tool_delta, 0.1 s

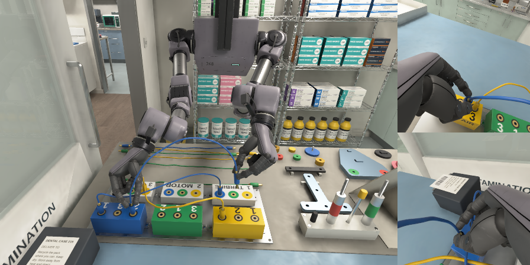R -172 435 424, 27 71 -65, -96 14 -25, 1, tips 15 34 124, 21 57 126, 5 43 74, -11 40 66, -27 38 59. L 105 366 456, -66 70 -27, -49 -13 86, 0, tips 12 -36 124, 21 -57 125, 5 -45 63, -12 -43 56, -28 -40 51. Base. Camera 537, 0 48 88, 100 -1 0

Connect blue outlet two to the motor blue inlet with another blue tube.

R495500504500500500499t500504500i500495500m500500499r500500500l500500500 L500500500500500500499t503492498i499509497m500500500r500500500l500500500 B500500500
